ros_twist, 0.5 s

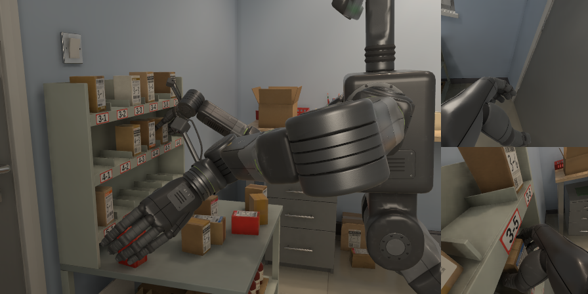R 734 -361 1020, 81 0 -59, 0 -100 1, 50, tips 16 14 124, 21 78 126, 4 78 125, -12 78 122, -27 74 109. L 445 418 961, 77 0 -64, 0 -100 0, 75, tips 15 -2 125, 21 -92 126, 4 -92 125, -13 -92 122, -28 -94 108. Base. Camera 103 998 1237, 27 -94 -19, -96 -28 -1

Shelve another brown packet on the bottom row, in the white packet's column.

right_twist: {linear: {x: -0.078, y: -0.001, z: -0.003}, angular: {x: 0.00, y: 0.00, z: 0.00}}
right_gripper: {position: 0.071}
right_thumb: {thumb_x: -0.002, thumb_y: -0.017, thumb_z: 0.000}
right_index: {index_x: 0.000, index_y: 0.019, index_z: 0.000}
right_middle: {middle_x: 0.000, middle_y: 0.021, middle_z: 0.000}
right_ring: {ring_x: 0.000, ring_y: 0.023, ring_z: 0.000}
right_little: {little_x: -0.001, little_y: 0.031, little_z: -0.002}
left_twist: {linear: {x: 0.000, y: 0.000, z: 0.000}, angular: {x: 0.00, y: 0.00, z: 0.00}}
left_gripper: {position: 0.075}
left_thumb: {thumb_x: 0.000, thumb_y: 0.000, thumb_z: 0.000}
left_index: {index_x: 0.000, index_y: 0.000, index_z: 0.000}
left_middle: {middle_x: 0.000, middle_y: 0.000, middle_z: 0.000}
left_ring: {ring_x: 0.000, ring_y: 0.000, ring_z: 0.000}
left_little: {little_x: 0.000, little_y: 0.000, little_z: 0.000}
cmd_vel: {linear: {x: 0.000, y: 0.000}, angular: {z: 0.000}}
